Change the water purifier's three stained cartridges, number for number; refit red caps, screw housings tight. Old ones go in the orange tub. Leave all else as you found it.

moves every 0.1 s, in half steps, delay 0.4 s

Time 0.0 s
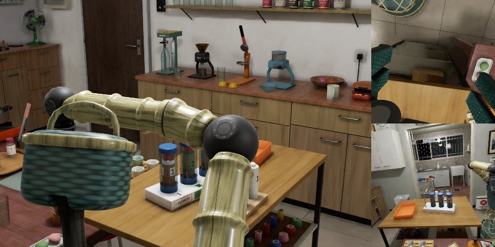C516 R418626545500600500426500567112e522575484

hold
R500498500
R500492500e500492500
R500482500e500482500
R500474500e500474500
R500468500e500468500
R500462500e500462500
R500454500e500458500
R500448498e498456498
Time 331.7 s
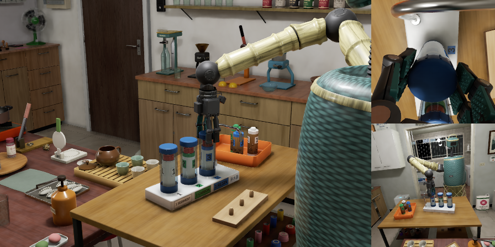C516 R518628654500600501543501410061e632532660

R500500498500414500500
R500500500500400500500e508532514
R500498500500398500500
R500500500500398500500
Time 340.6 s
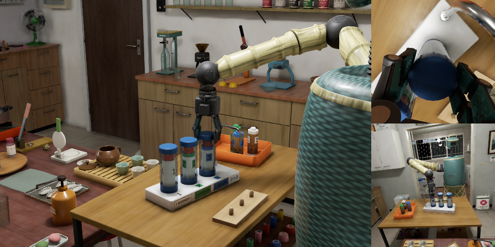C516 R517628654499600500594501466060e633538662

hold
hold
R500496500
R500480500500500498500
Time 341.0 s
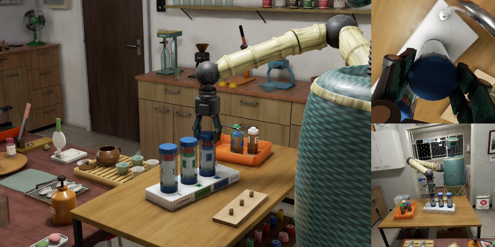C516 R518628654499600500593501463062e633537662

R500458498498500498527
R499436496
R504424491
R517428467e525470489
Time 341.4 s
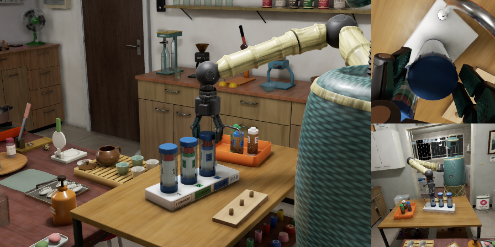C516 R518628653499600500592501462073e633537662

R531440445500498498500e533470488
R540448432e535470486
R543454427500498500500e537472487
R540462428500498500500e535474488
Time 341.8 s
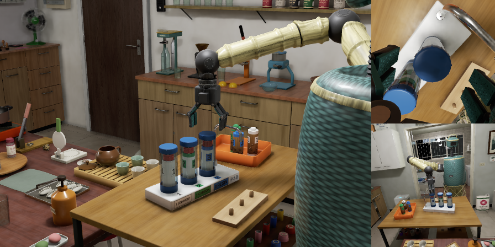C516 R518616653500600499592500462100e635532660

R537466434e529478489
R528476450498498498500
R518484469
R507494485498498500500
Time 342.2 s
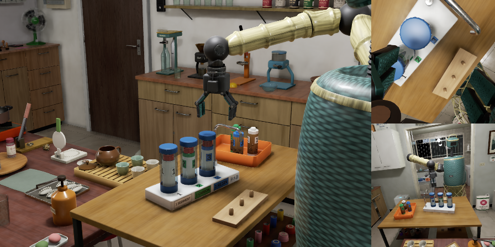C516 R526604639500600500593500463100e643525657

hold
hold
R500500500
hold
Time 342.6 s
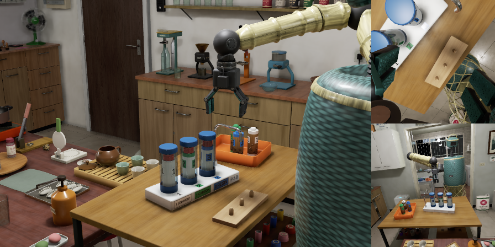C516 R532598628500600500593500464100e648521655

hold
hold
hold
hold
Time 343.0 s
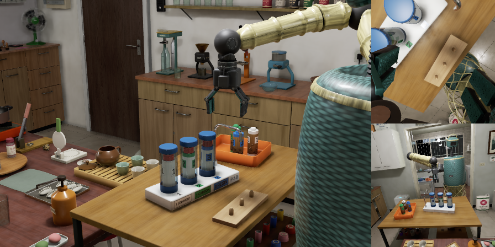C516 R533598628500600500593500464100e648521655

hold
hold
hold
hold
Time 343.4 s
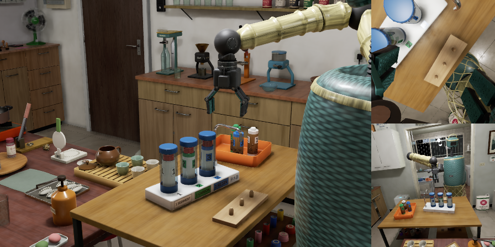C516 R533598628500600500593500464100e648521655

hold
hold
hold
hold
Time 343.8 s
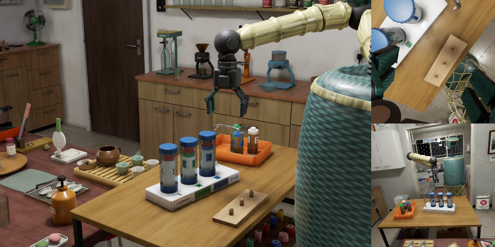C516 R533598628500600500593500464100e648521655

done
